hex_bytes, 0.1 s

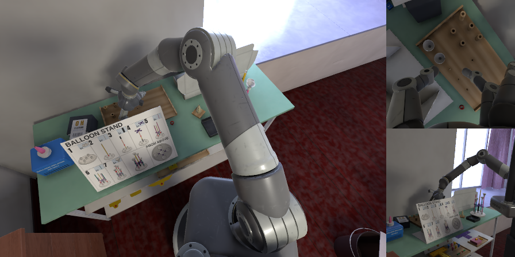R -328 789 545, -33 94 14, 28 -4 96, 54, tips 0 -40 176, 30 125 157, 0 38 178, -30 125 157. Camera 938, 0 87 49, 100 0 0

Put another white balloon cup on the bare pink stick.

8397918A781B7DC7A4A3E800800800800800800800800800800800800
